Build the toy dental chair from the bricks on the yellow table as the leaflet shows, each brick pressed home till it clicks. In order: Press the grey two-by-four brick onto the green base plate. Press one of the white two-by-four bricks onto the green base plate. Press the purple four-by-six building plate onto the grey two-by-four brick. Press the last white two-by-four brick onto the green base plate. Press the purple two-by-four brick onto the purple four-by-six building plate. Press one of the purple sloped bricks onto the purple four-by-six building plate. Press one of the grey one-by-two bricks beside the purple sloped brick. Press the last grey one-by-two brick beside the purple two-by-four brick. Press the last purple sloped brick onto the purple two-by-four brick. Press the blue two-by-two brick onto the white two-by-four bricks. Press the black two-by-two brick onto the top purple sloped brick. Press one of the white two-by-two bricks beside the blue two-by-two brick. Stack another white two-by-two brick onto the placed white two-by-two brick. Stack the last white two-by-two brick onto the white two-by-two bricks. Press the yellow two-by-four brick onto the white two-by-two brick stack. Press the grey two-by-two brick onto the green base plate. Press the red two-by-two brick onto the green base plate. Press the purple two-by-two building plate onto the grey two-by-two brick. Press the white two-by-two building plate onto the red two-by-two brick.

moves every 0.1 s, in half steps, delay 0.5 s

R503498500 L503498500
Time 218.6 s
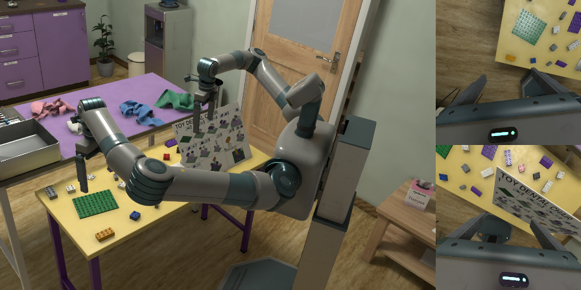C533 R504714622500600500541500591128e558657687 L419712513500600500541500591128e472656448

hold
R503494500
R503492500e497496500 Le496496504
R503486500e497490500
R503482500e497486500 Le494490502
R503478500e497482500 L503500500e496490501
R503474500e497478500 Le496488501
R503470500e497472500 Le494484500
R503464500e497468500 Le494482500
R503462500e497464500 Le494480500
R501458501e499462499 Le494478500
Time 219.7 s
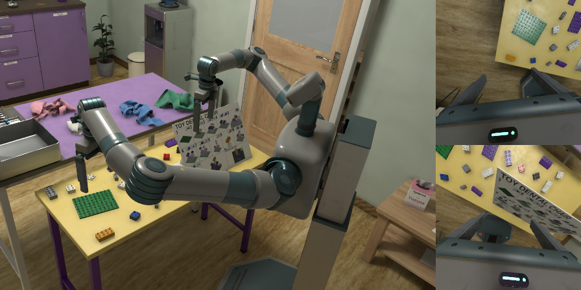C533 R504712622500600500541500591128e558656687 L419712513500600500541500591128e472655448

R501454501e499458499 Le494476500
R503450500e497456500 Le493474501
R503448500e497454500 Le493472501
R503448500e497452500 Le493472501
R503446500e497450500 Le493472501
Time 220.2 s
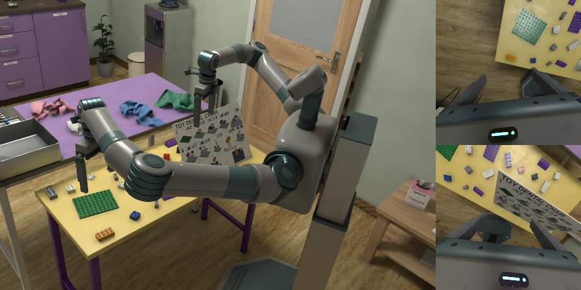C533 R504705622500600500541500591128e558649687 L419712513500600500541500591128e472652447

R503442500e497448500 Le493470501
R503440500e497446500 Le493468501
R503440500e497446500 Le491468502
R503440500e497446500 Le493468504
R504440502e499446499 Le493470504
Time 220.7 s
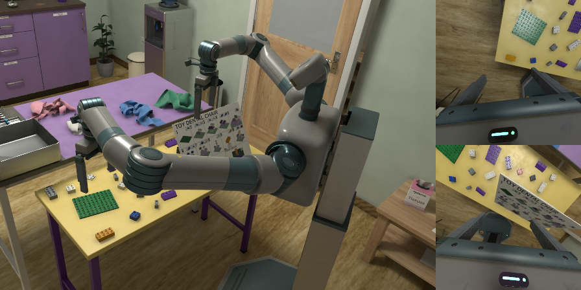C533 R504695622500600500541500591128e558639687 L419712513500600500541500591128e471646446

R504440502e499448499 Le493472504
R504442502e499448499 Le493472504
R503442500e497448500 Le493470507
R503444500e497448500 Le493468507
R503444500e497448500 Le491468508
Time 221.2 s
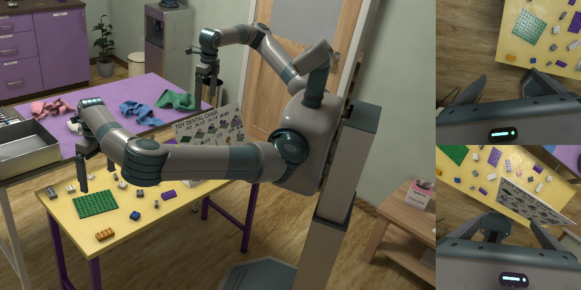C533 R504683622500600500541500591128e558627686 L419712513500600500541500591128e470639445

R503446500e497450500 Le491470508
R503448500e497450500 Le491470508
R503452500e497452500 Le492470509
R503454500e497454500 Le492470509
R503458500e496458501 Le492472509
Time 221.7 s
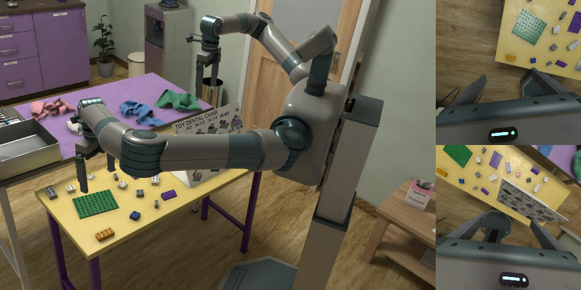C533 R504671622500600500541500591128e558615686 L419712513500600500541500591128e469632445

R504460502e497462500 L503496500e492476509
R504464502e499468501 Le494480508
R504468502e497472500 Le494484508
R503472500e497476500 L503494500
R503476500e497480500
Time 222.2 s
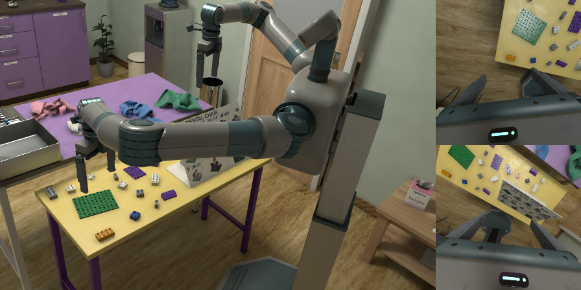C533 R504660622500600500541500591128e558604686 L419712513500600500541500591128e468626446

R503480500e497486500
R503484500e497492500
Re497496500
hold
hold
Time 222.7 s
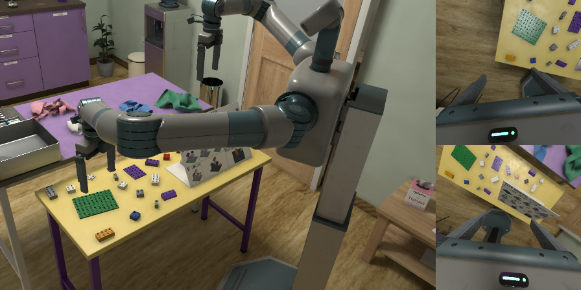C533 R504653622500600500541500591128e558597687 L419712513500600500541500591128e467621447

hold
hold
B504500496
B512500489
B521500480
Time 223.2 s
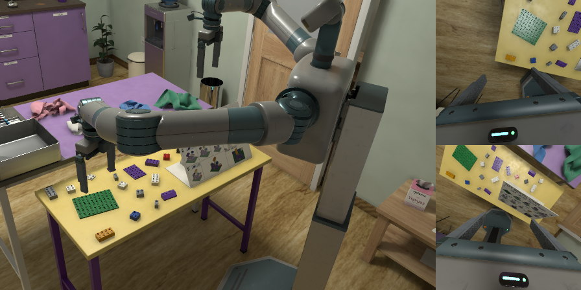C533 R504651622500600500541500591128e558594687 L419712513500600500541500591128e467620447

B529499473
B536499466
B542499460
B546498456
B548498454
B549498453
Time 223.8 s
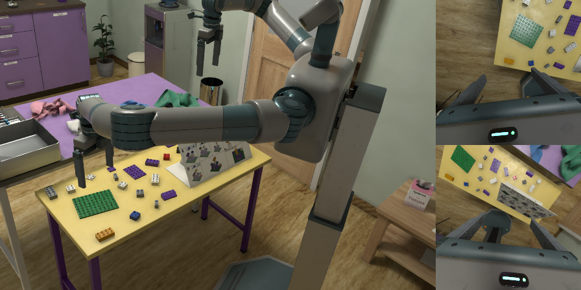C533 R503650627500600500544500590128e558594690 L414711521500600500544500590128e459620454

B548498454
B545498457
B540499461
R506496498 B534499467
B527499474
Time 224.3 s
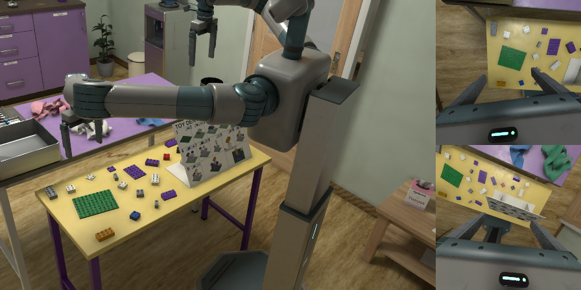C533 R496651653500600500557500582128e562594706 L393712562500600500557500582128e428620488

B519500482
B510500490
hold
hold
hold
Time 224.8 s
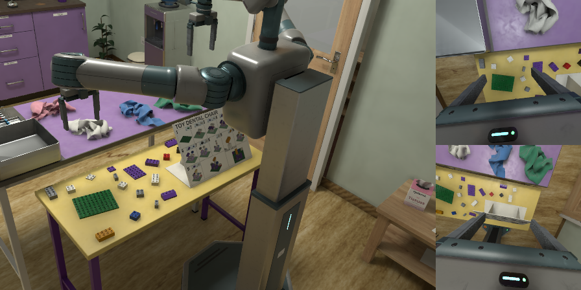C533 R495651680500600500570500572128e568594722 L378712606500600500570500572128e401619527

hold
hold
hold
hold
hold
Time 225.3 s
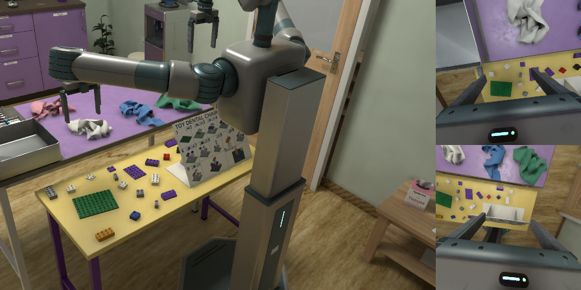C533 R496650686500600500572500569128e570594726 L376712616500600500572500569128e396619536

hold
hold
hold
hold
hold
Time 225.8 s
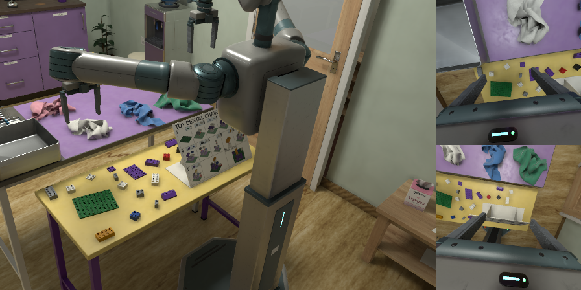C533 R495651686500600500572500569128e570594726 L376712616500600500572500569128e396619537

R515502505 L499504490
R529506514 L491512478
R555514532 L479526455500502500500
R577522547 L468540434500504500460
R598528560e609538521 L458556417500506500460
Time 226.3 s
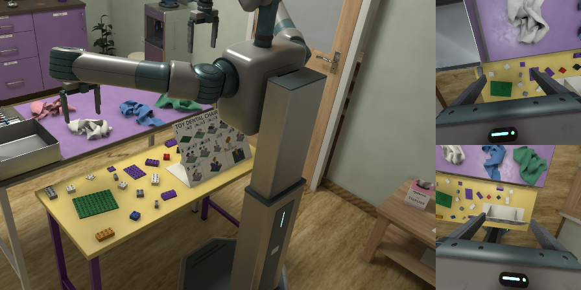C533 R495650686500600500572500569128e570594726 L376712616500600500572500569128e396619536

R611532567e627540516 L455566407500506500460
R618534572e634542509 L455578407500504500460
R620534572 L456590414501504501500
R620536572 L458598420500504503500
R618536572 L461604423500504503500e502546490
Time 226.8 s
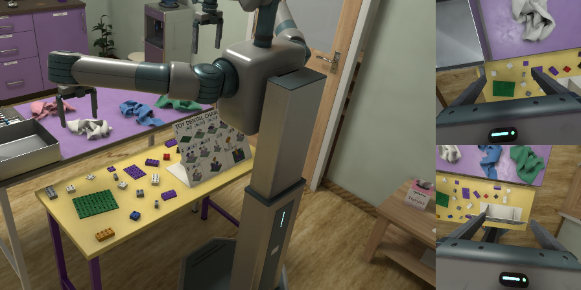C533 R502653690500600500572500569128e578597728 L373716610500600500573500569123e397622532

R618536572 L462604424500504503500e502546496
R618536572 L463606426501504501500e501550501
R614534568 L463606428501504501500e502556506
R603528561 L466608431e503558513
R579522547 L472608445499504501500
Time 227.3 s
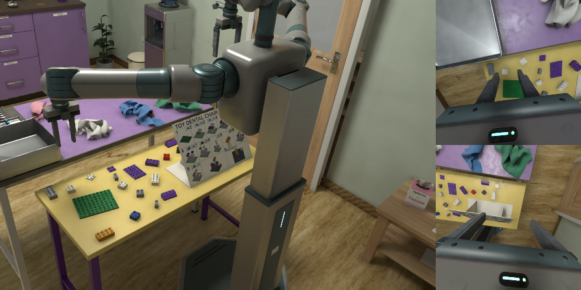C533 R526660705500600500572500569128e607607730 L363733591501600500575499566052e398630522

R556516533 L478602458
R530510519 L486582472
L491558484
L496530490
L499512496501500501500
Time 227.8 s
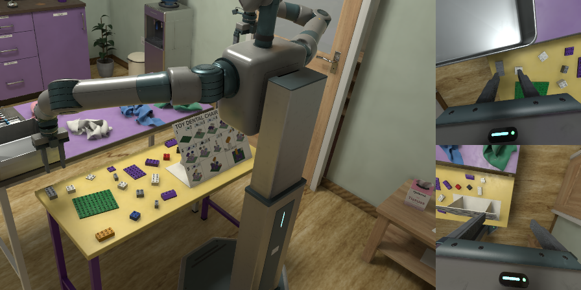C533 R550668720500600499572501569128e633617723 L355756576501600500577499564052e399641521

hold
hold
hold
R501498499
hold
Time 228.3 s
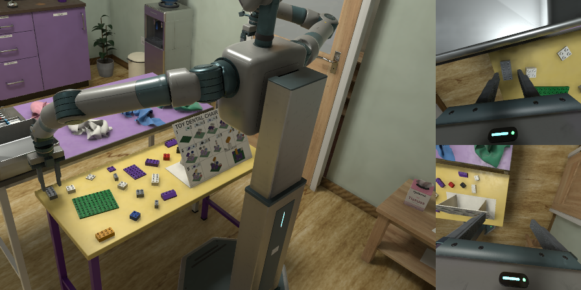C533 R557670725500600500572500569128e640619720 L351773570501600499578500563052e400651526

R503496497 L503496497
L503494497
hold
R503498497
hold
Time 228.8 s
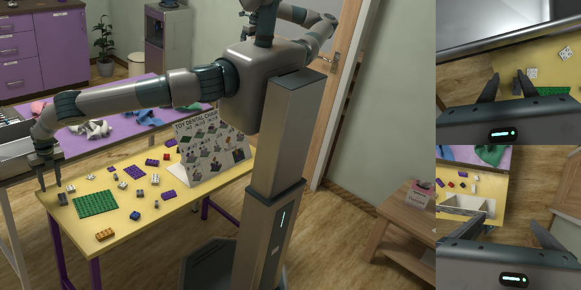C533 R557670725500600500572500569128e640619720 L351774570500600500578500563052e400651526

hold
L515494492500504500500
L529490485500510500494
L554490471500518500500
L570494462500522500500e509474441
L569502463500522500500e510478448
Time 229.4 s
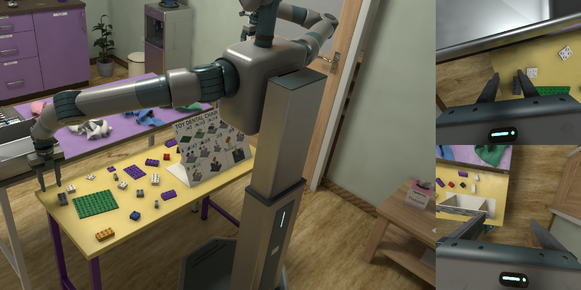C533 R557670724500600500572500569128e640619720 L351773570500600500578500563052e400651525

L554506471500518500500e506488468
L534506484
L517502493
hold
L503498497
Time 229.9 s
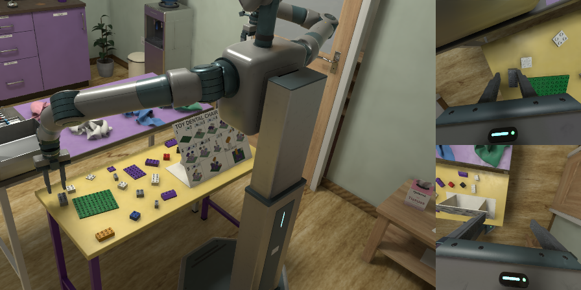C533 R557670724500600500572500569128e640619720 L360772565500600500584500555046e400648518

hold
hold
L500512497
L500524497
L500532497
L500528497
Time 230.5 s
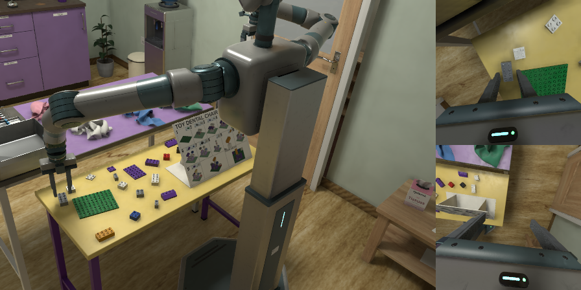C533 R557670724500600500572500569128e640619720 L365773562500600499587500549046e401646513

L501518499
hold
hold
hold
L501498499501502499460
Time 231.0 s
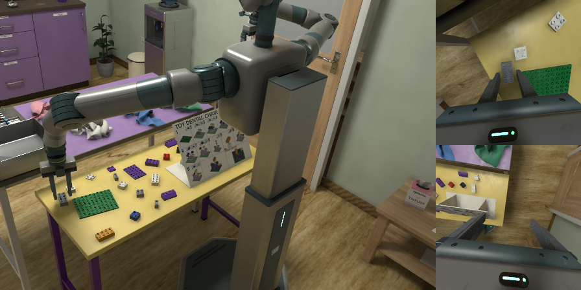C533 R557670724500600500572500569128e640619720 L365777562500600499587500549046e401648515

L501498499501502499460
L501498499500500500462
hold
L500496500
L501486499
L503472500501504501500
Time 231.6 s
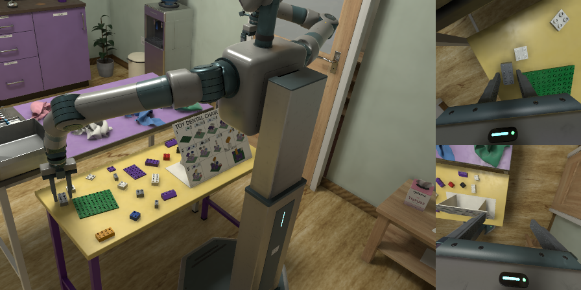C533 R557670724500600500572500569128e640619720 L365779562500600500587500549038e401650516

L513450499501516501500
L524436500500530500500
L541442501500554500500e505464466
L555460505500574497500e504470475
L566484505500588497500e504484483
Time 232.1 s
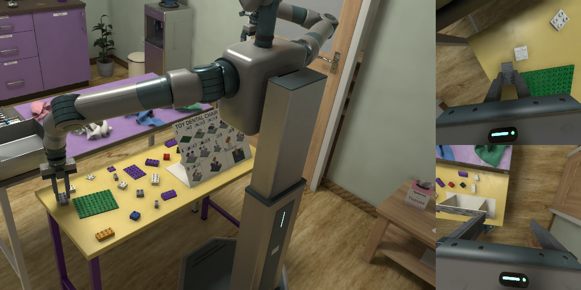C533 R557670724500600500572500569128e640619720 L365779562500600500587500549031e401650515

L569500506500592500500e502492490
L572512506500594500500e503504492
L572518506500596500500e505516493
L572522506501596499500
L569522506501594499500
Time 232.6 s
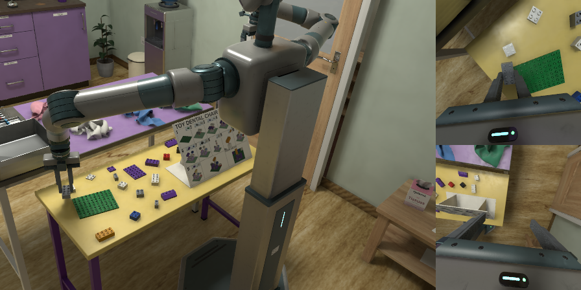C533 R557669724500600500572500569128e640619720 L371768562500600500597500523031e402643508

L565520507501588499500
L558518505500578500500
L547514504500560500500
L533510501500542500500
hold
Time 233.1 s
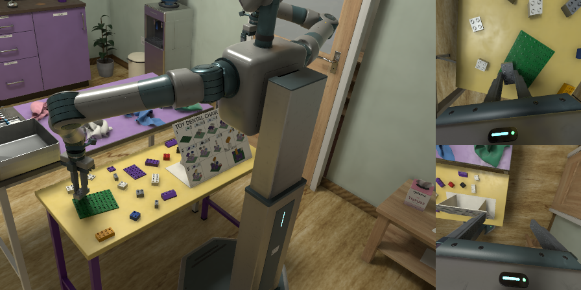C533 R557670724500600500572500569128e640619720 L385771564500600500590500456031e403643506

L508500501500510500500
hold
hold
L501498499
hold
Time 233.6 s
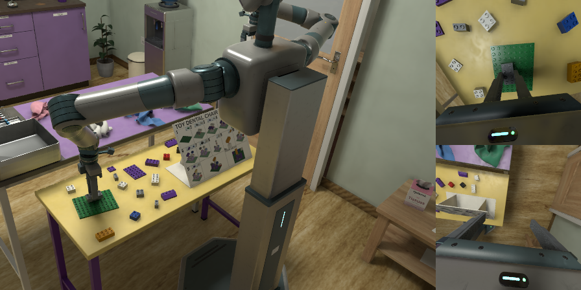C533 R557670725500600500572500569128e640619720 L396775565500600500555500416031e404645506

L497504497
L492516497
L489516497
R501498499 L492504494
hold
L502502496
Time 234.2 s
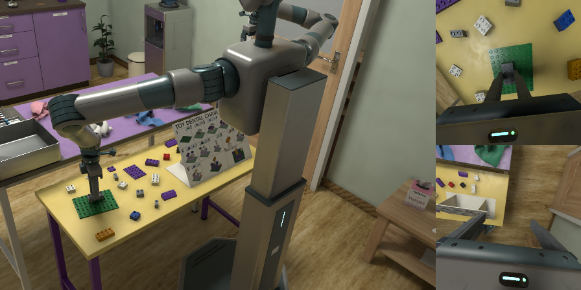C533 R557670724500600500572500569128e640619720 L397775565500600500551500414031e403646507

L503502500
L501500504
L500500503
L497502497
L499502493
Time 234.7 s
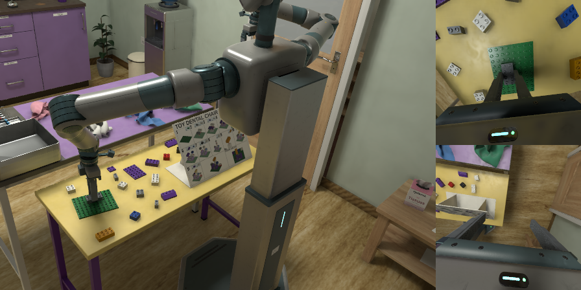C533 R557670725500600500572500569128e640619720 L396776564500600500551500414031e403646507

L506500495
L507500499
L503500503
L498506504
L499514501
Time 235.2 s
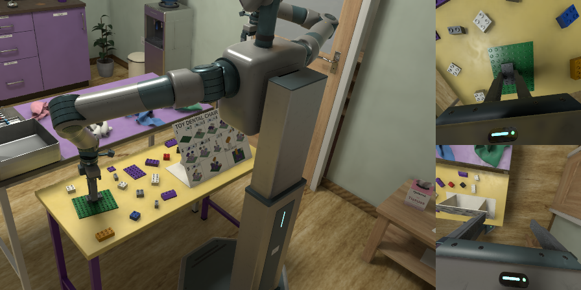C533 R557670725500600500572500569128e640619720 L396776565500600500551500414031e403646508

L500524497
L500534497
L500538497
L500538497
L500528497
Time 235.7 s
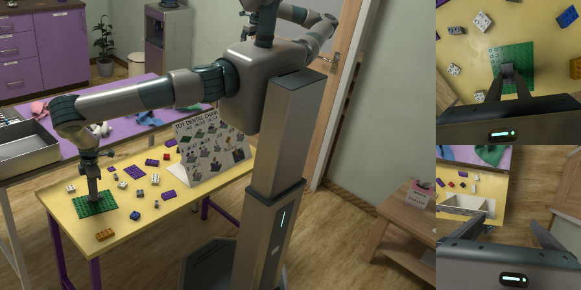C533 R557669724500600500572500569128e640619720 L396776565500600500551500414031e403646507

L500514497
L500508497
L500506497
hold
hold
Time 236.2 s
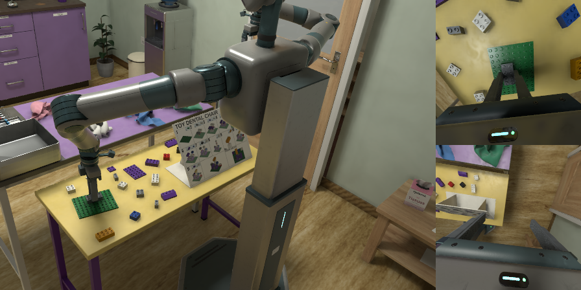C533 R558670725500600500572500569128e640619720 L396777565500600500551500414031e403647508

hold
hold
L500496497
L497486497
hold
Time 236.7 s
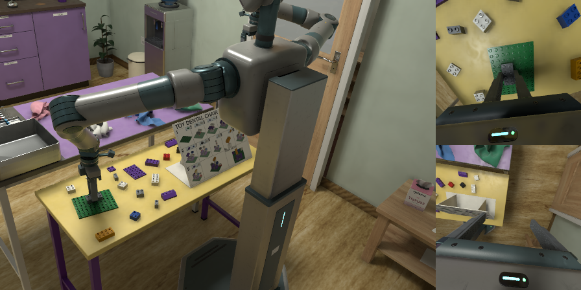C533 R557670725500600500572500569128e640619720 L396777565500600500551500414031e403647508

L499490499
L501506499
L501516499
L503512500
L504500502
L501496501
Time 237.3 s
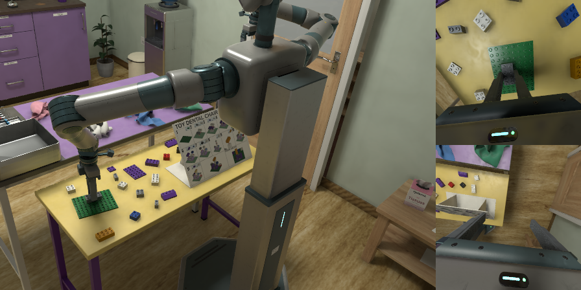C533 R557670725500600500572500569128e640619720 L395776564500600500551500414031e404646507

L499500501
L496500496
L496498493
L503498495
L510498499
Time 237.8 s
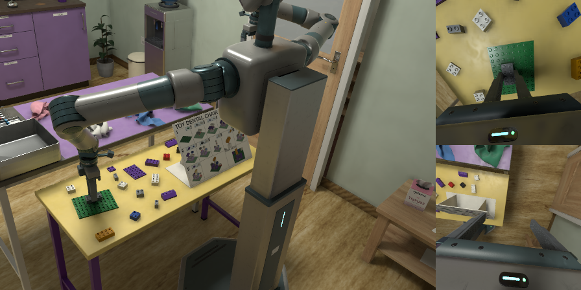C533 R557669725500600500572500569128e640619720 L395777565500600500551500414031e403647507

L507498505
L497498508
L494498500
L496500493
L502508493
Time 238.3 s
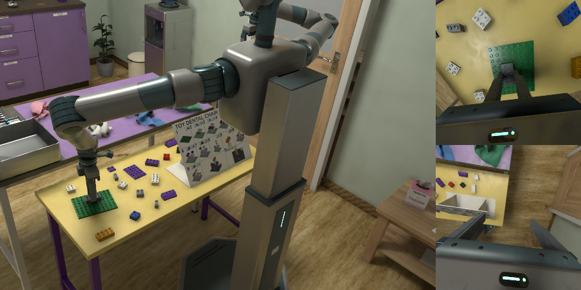C533 R557669724500600500572500569128e640619720 L395777564500600500551500414031e404647507

L503516497
L504526499
L504534499
L504532499
L504528499
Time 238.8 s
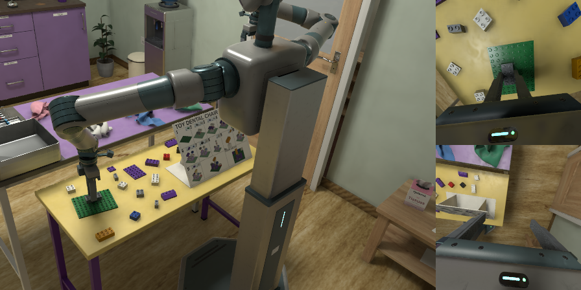C533 R557670725500600500572500569128e640619720 L395777565500600500551500414031e404647507

L504516499
L504504499
L504502499
hold
hold
